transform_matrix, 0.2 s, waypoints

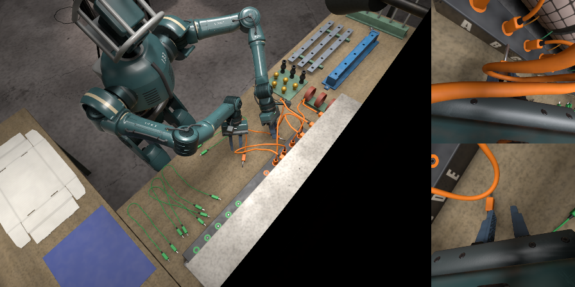R 433 29 62, 28 -41 -87, -83 -56 0, 27. L 561 162 69, 50 -37 -78, 0 -91 42, 15. Base. Camera 741 -483 1134, -32 39 -86, 86 50 -9
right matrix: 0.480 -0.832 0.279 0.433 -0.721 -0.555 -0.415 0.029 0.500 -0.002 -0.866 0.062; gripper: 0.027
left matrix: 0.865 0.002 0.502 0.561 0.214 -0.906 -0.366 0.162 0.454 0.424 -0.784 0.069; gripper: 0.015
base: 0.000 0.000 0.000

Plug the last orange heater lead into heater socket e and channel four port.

right matrix: 0.444 -0.858 0.259 0.438 -0.743 -0.514 -0.428 0.034 0.500 -0.002 -0.866 0.062
left matrix: 0.866 0.002 0.500 0.573 0.214 -0.906 -0.366 0.169 0.452 0.424 -0.785 0.070; gripper: 0.000
